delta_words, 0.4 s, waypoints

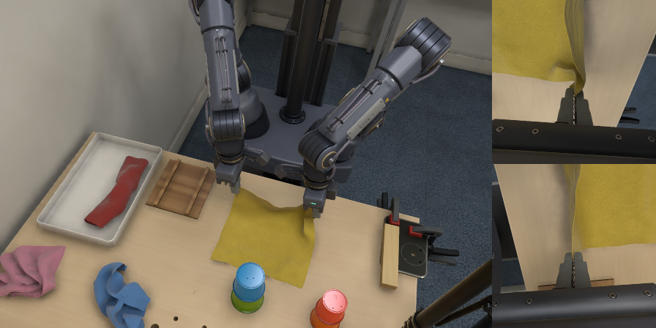R 25 908 682, 13 99 -4, -31 0 -95, 2. L 234 908 615, 17 98 -5, 30 0 95, 2. Base. Camera 988, 4 76 64, 100 -6 0

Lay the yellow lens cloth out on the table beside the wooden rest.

R right 13 down 35 away 39 tipaway 0 open 1 L right 13 down 36 away 40 tipaway 0 open 1 B500500500
